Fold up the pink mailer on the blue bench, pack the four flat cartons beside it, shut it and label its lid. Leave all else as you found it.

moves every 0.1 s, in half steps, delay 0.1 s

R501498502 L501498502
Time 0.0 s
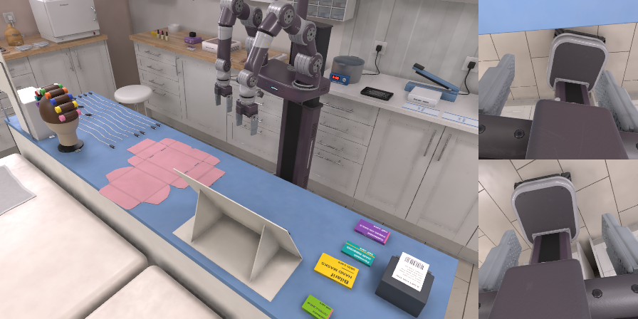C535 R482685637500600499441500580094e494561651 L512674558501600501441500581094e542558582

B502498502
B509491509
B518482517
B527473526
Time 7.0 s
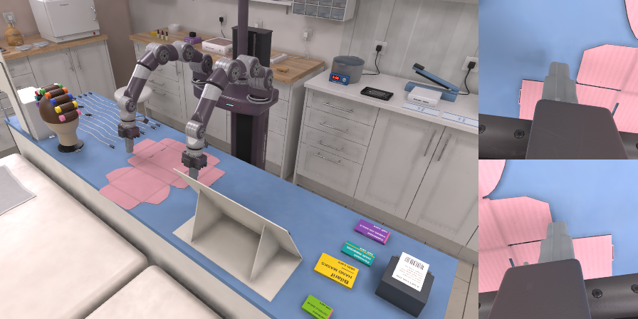C535 R373708563491599486417500556000e410608615 L457709507491599487417500556000e491607560

hold
R540500463495500503500 L489512505499500503500
R581502430492498506500 L481522511
R606510418493498505500 L485528510498498501500
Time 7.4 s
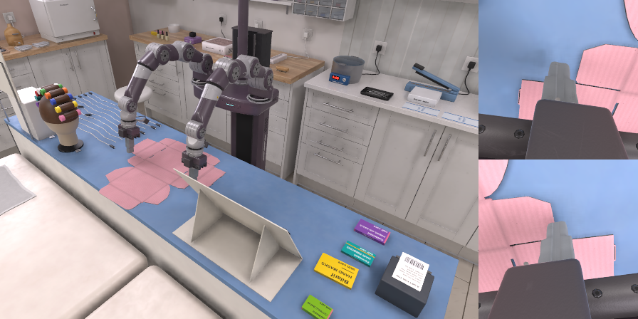C535 R376709561490598485417500556000e412608614 L456709507491599486417500556000e490608560

R604518429497500502500 L495526503
R572520456 L499520503
R534518482 L498514504
R509514496 L496510505
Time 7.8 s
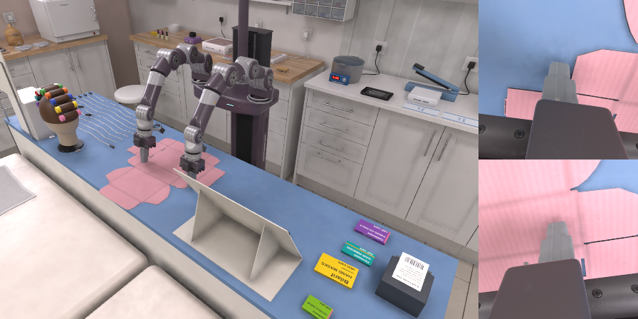C535 R395712546487598483417499556000e423612606 L454715508491599486417500556000e488612560

R503512501 L498510504
R501510502 L499508503
R501508502 L499510503
R501508502 L499512503
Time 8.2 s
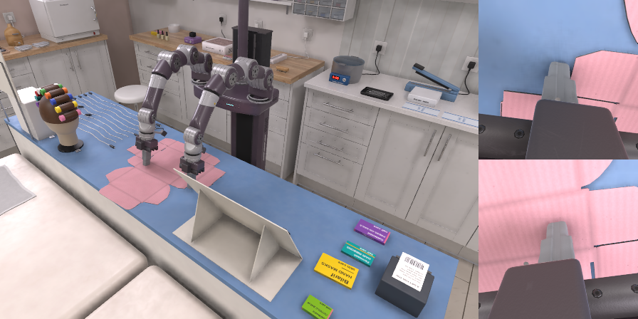C535 R396715546488598482417500556000e424614605 L453717508490598485417500556000e488614559

hold
hold
R500506500 L501506504
L499502506501502502500
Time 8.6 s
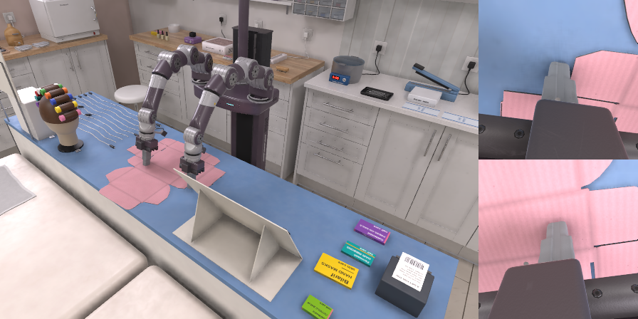C535 R396715546488598482417500556000e424615605 L453717508490598485417500556000e488614559

R500510500 L496502508
R501516502 L492502510
L491502511
L490500510
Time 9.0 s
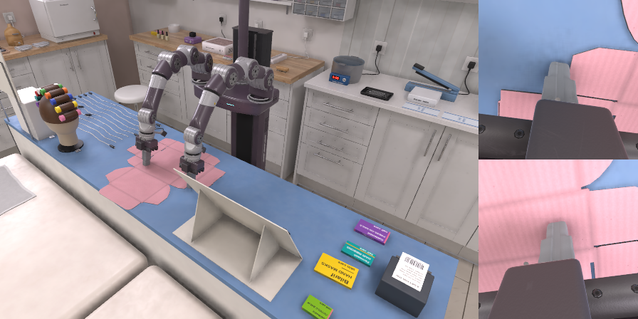C535 R396715545488598482417500556000e424615605 L452717509490598486417500556000e487614560

L492492506
L493482505
L492470506
L488466508
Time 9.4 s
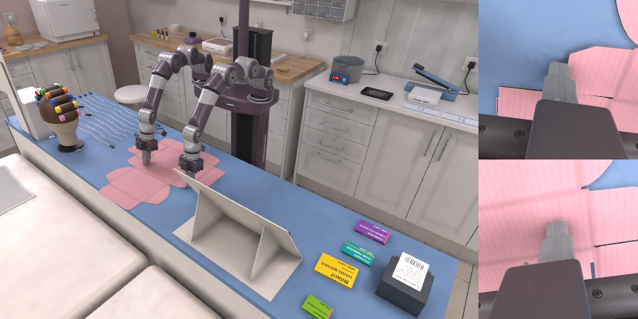C535 R396715545488598483417499556000e424615605 L452715510490598486417500556000e487612560

L483464511
L480464514
L475464517
L469466521
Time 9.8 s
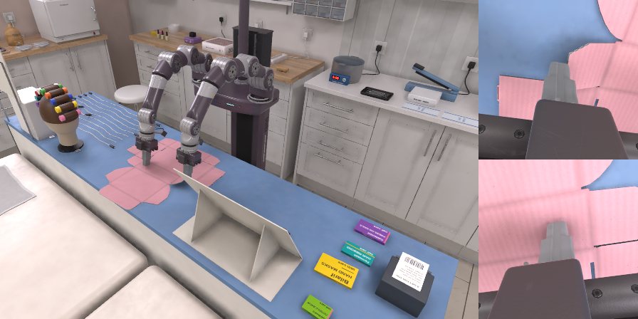C535 R396715545488598482417500556000e424615605 L450707511490598485417500556000e487607563

L462470526
L457480529
L447504536505500507500
R499516503 L441526538509500513500
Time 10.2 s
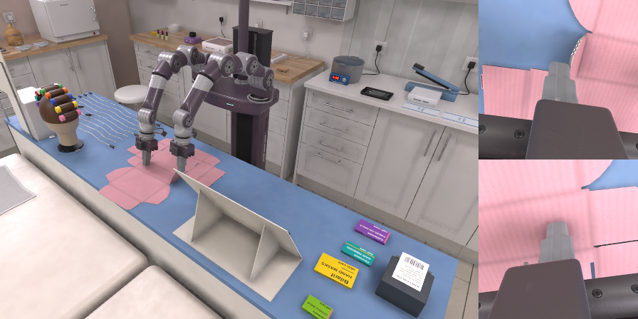C535 R396715545488598482417500556000e424615605 L440702518489598487417498556000e483604567

L444542538514500520500
R499514503 L447546536516500523500
R496500505 L462548526
R485484513 L479546515503500508500
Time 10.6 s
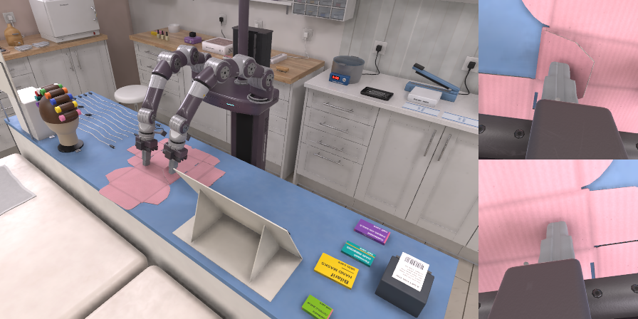C535 R396715545488598482417500556000e423615605 L430712524477597495418484555000e479612567

R441478541503500498500 L491532508
R399478569505500497500 L499516506
R382494583
R391506575
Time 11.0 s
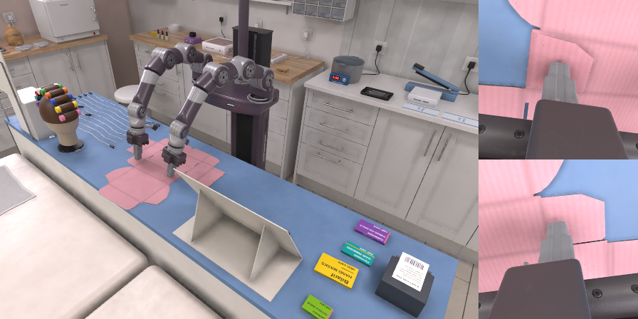C535 R382711555490598484417500556000e417612610 L429715525475597495419482555000e479614566

R434516545
R477518516 L502514506
R500516500
R506512498
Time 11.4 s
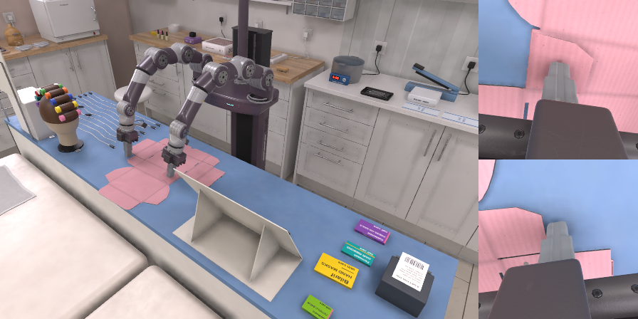C535 R370715563490598485417500556000e408614614 L429715525476597495419482555000e479614566

R508506497
R511502495
R513502494
R510500493
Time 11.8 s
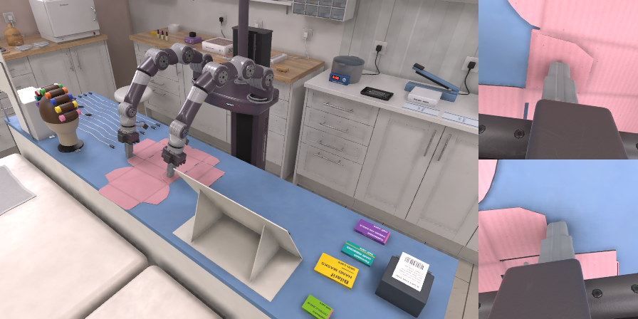C535 R371715562489598485417500556000e408614614 L429715525476597495419483555000e479614566

R507492495
R507482495
R510472493
R512468492
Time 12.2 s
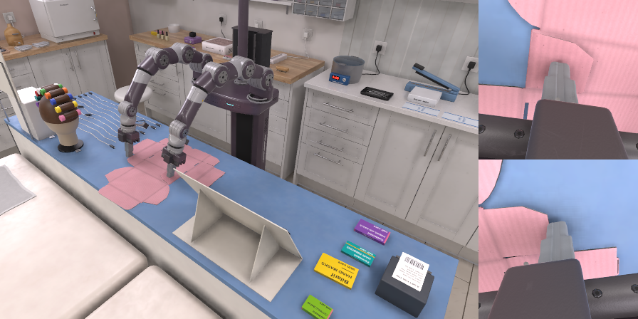C535 R372713562489598485417499556000e409613614 L429715525476597495419483555000e479614566

R517464489
R520462486
R526464482
R531468479
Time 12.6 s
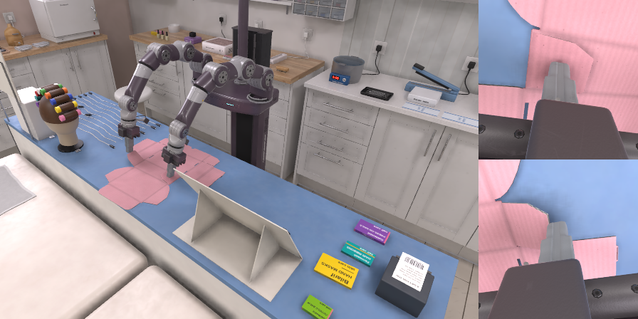C535 R375705560489598485417499556000e412607614 L429715525476597495418483555000e479614566

R538470474
R545480470
R554508466494500492500
R559530462490500485500
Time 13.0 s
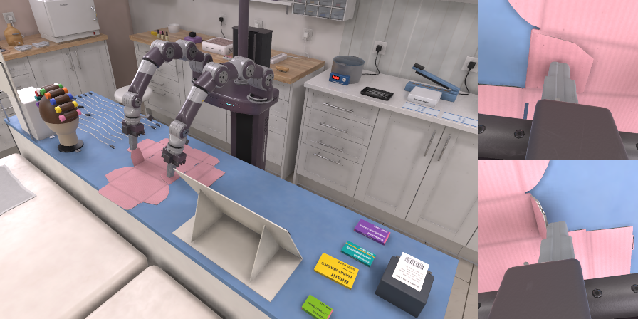C535 R382700555490598485417500556000e416604613 L429715525475597495419482555000e479614566

R559544462486500480500
R553546464485500479500
R537552477490500485500
R519548489 L505508504
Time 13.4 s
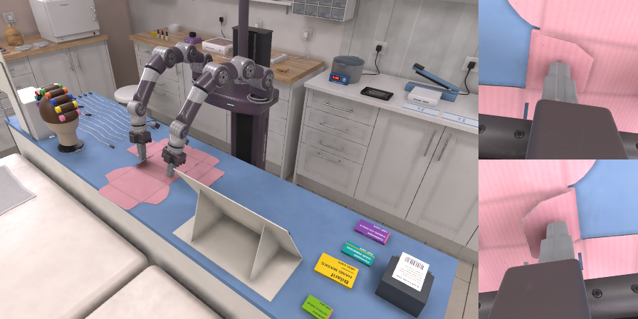C535 R394711547503597476418516555000e418612609 L429715525475597495419482555000e479614566

R496500512502500503500 L524478500498500494500
R482446537508500509500 L548444499495500486500
R480432567518498509500 L571430505500500478500
R490444592528498505500 L589446524504502471500
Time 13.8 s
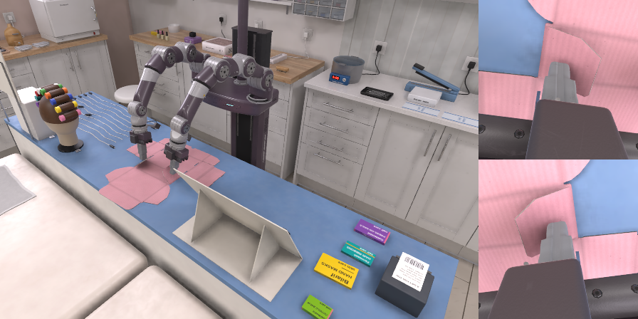C535 R392707551500598480418512556000e418609610 L434708524481598493418488556000e481608568

R497468606528498502500 L601468538508502473500
R504486611523500501500 L602486546507500478500
R510498614514500500500 L603498551505500487500
R513504615509500499500 L601506555504500492500
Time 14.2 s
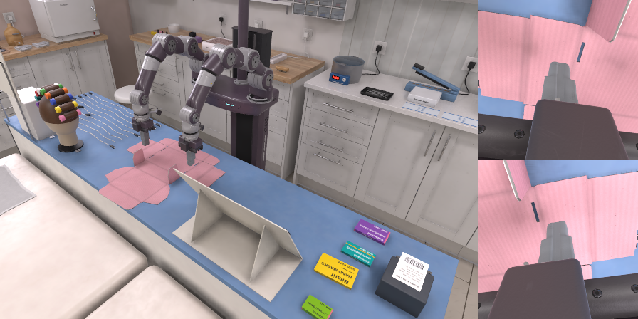C535 R392702572499600496417501556000e418597617 L454703532497600498417499556000e487597570

R516510612 L599512556
R518516611503500498500 L597516557502500496500
R523524608503500498500e488480528 L592526560e521488505
R525530597 L579532559
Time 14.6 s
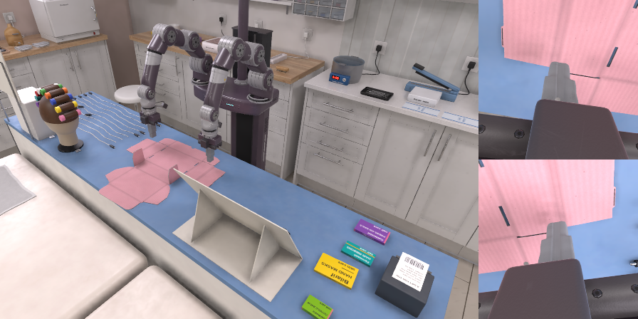C535 R396706598500600499417501556000e417589627 L476707545499600499417500556000e496588573

R519522562 L552522540502500499500
hold
L504500502
hold
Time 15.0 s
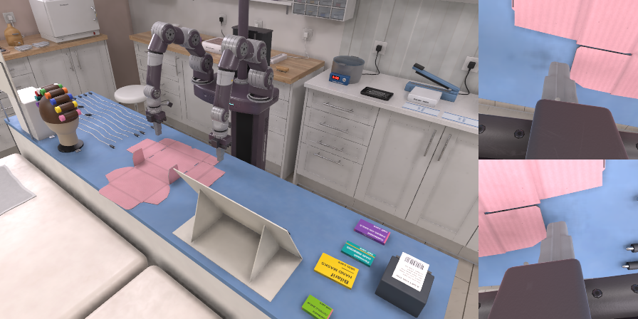C535 R398709605500600499417500556000e416588628 L483710550499600500417500556000e498588573

R509500496 L501500502
R558504465 L501508504
R608512431503500501500 L501520504
R624520420 L501528502500502500500
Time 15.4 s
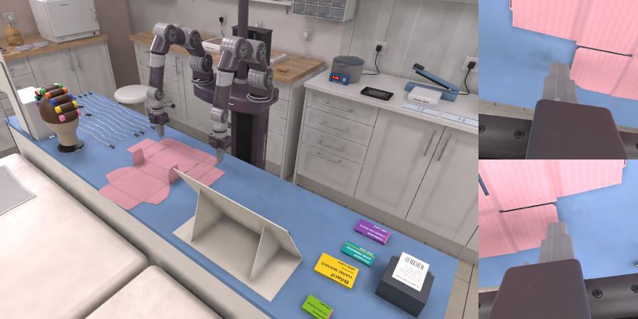C535 R405710601500600500417500556000e419588626 L483711551500600500417500556000e498589573

R610524430 L501526502
R568524458 L498522504
R528520484 L495516506
R506518498 L491510508
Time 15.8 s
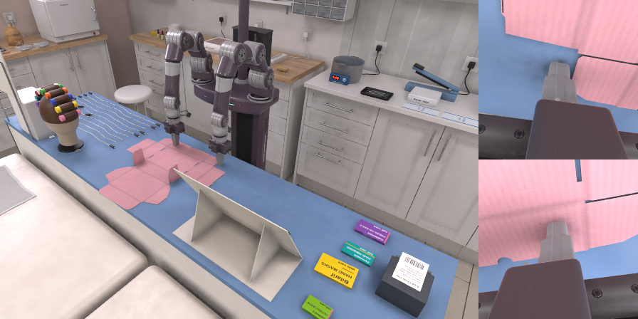C535 R424715588499600502417498556000e433593615 L482717551500600500418500557000e496593570

R501514502 L490504510
R501512502 L490504510
L490502507
L492494506
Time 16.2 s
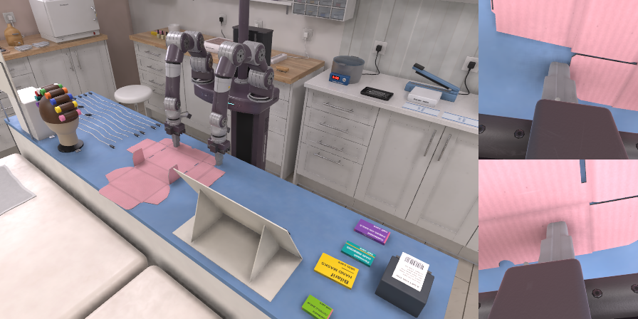C535 R424716588499600501417499556000e433595614 L481717552500600500418500557000e494594571

L493482505
L492472506
L488466508
L484464509
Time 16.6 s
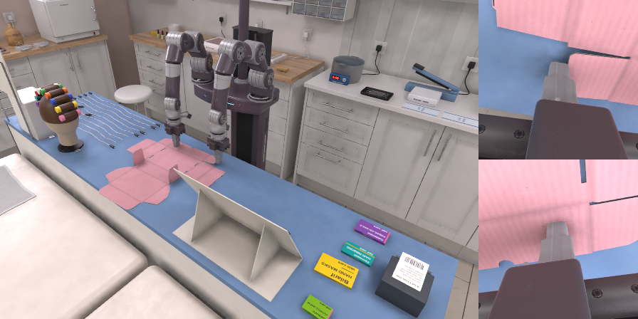C535 R424716588499600501417499556000e433595614 L481714553500600500418500557000e494592572

L479462512
L475462517
L470466520
L462470526
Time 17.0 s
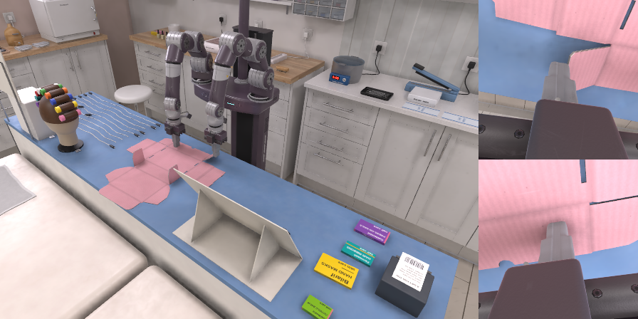C535 R424716588499600501417499556000e433595614 L477705555501600500418501557000e495584579

L454480532
L444506536506500508500
L438534540510500515500
L439542539514500520500
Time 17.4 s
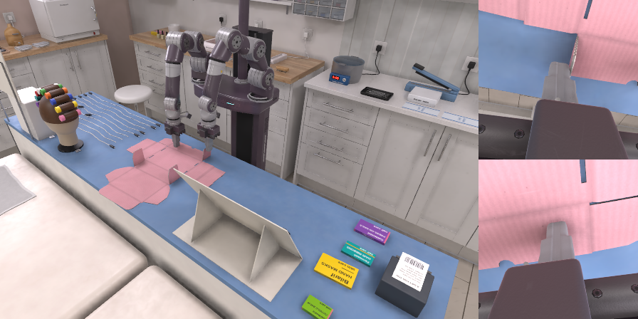C535 R424716588500600500417500556000e433595614 L466705562497600503417496556000e490585582

R499508503 L447542536513500523500
R496496505 L462546526510500518500
R485480513 L479546515
R443474541 L490534507
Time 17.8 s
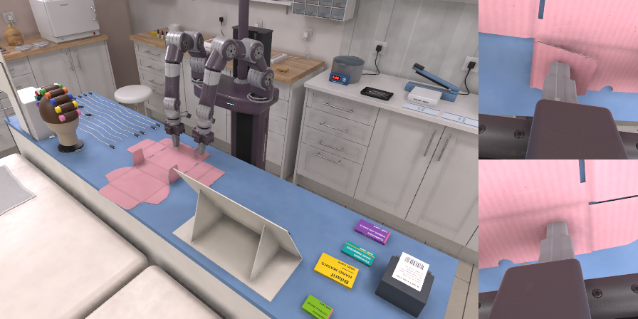C535 R423714589500600501417500556000e432594616 L458715567487599510418483555000e486594580

R400478571 L496516505
R527506486 L501502504500500500510
L499500503500500500505
hold
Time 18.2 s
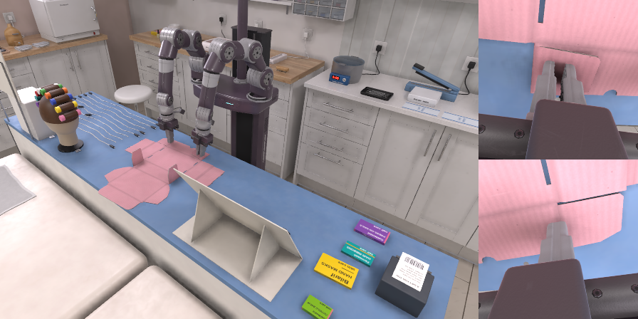C535 R421714590501600500417500556000e428592619 L458715568487599510418484556010e486594580

hold
hold
hold
hold
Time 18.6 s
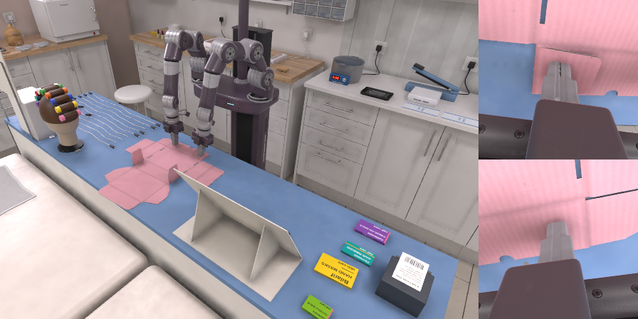C535 R422714589500600501417500556000e432593616 L458715568486599510418483555000e486594580

hold
R483494514497500499500 L499504503
R463490530 L495508503498500501500
R438488547 L493508505
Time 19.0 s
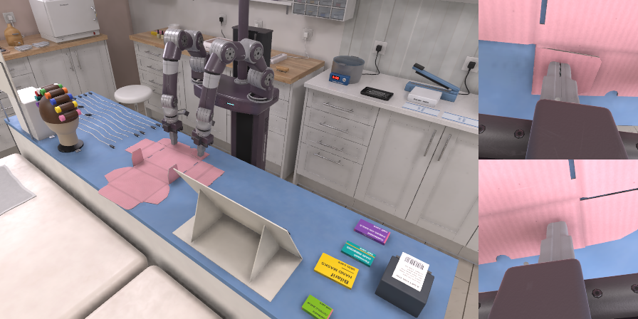C535 R420713591500600500417500556000e431593617 L458715568486599510419483555000e486594580

R417492556 L496508505
R408500563
R413506560 L499510503
R444510538
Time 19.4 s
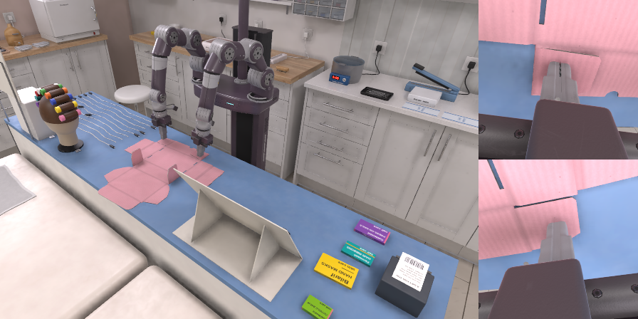C535 R403712603501600499417501556000e420591624 L458716568486599509419483556000e485595581

R479512515
R498514501
R502512499
R503510498
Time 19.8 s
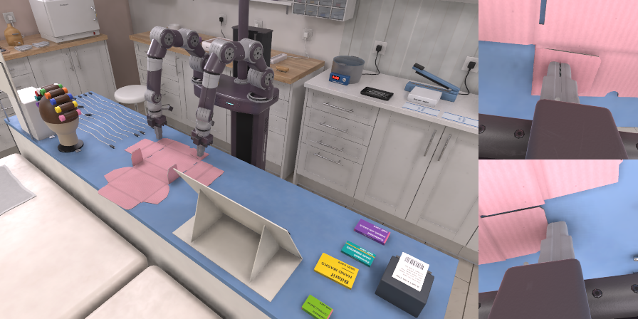C535 R399715606500600500417500556000e414593626 L458716568486599509419483556000e485595581

R504506499
R503504501
R503504501
hold
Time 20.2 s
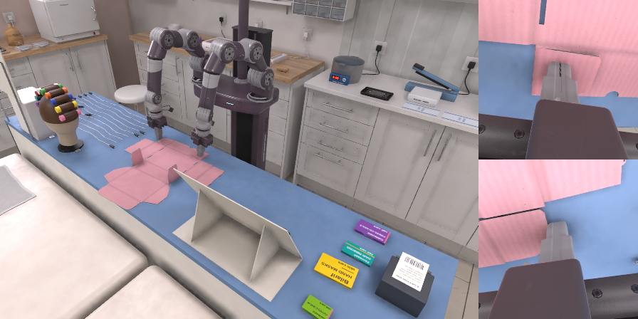C535 R399716606500600500417500556000e414594626 L458716568486599509419483556000e485595580

hold
R500500500499498498500
R500500500499496498500
hold
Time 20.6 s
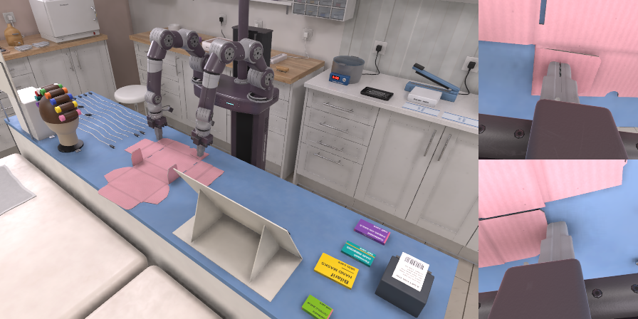C535 R399716606501600499416501555000e414594626 L458716568486599509419483556000e485595581

R502496499
R502488499
R503480498
R505472497
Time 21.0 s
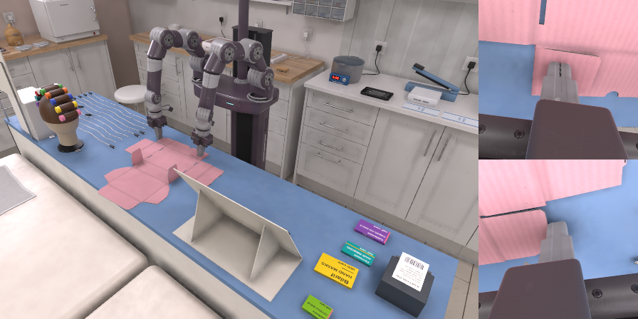C535 R399714605501600500416501555000e415593626 L458716568486599509419483556000e485595580

R508468494
R512464492
R517462489
R521462485
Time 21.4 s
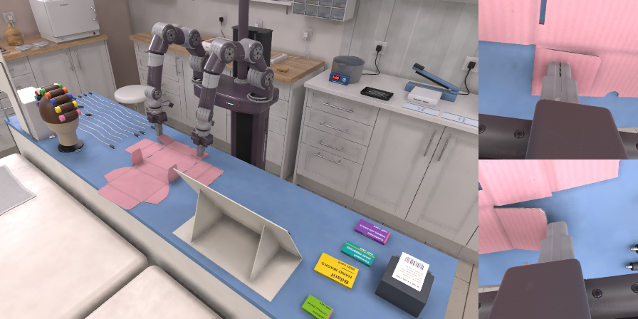C535 R400708605500600500416501555000e417589628 L458716568486599509419483556000e485595580

R528466484
R536468478
R542476473
R552502467495500493500
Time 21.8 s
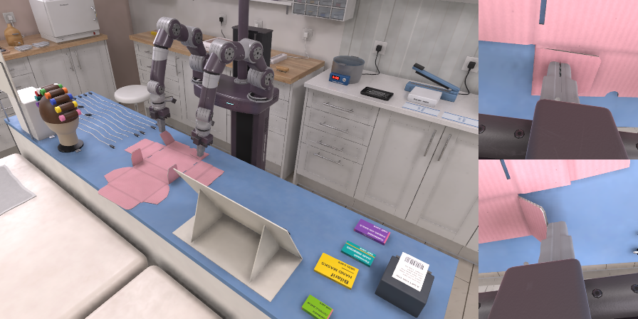C535 R406701601500600500416500555000e423583629 L458716568486599509419483556000e485595580

R559530462491500487500
R559542462486500480500
R552542467485500479500
R537538477490500485500
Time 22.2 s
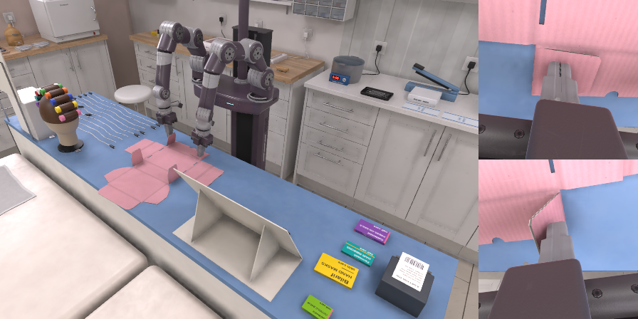C535 R419708592512599492417514555000e426589623 L458716568486599509419483556000e485595581

R521532488
R511524495
R506518498499498498500
R502514499
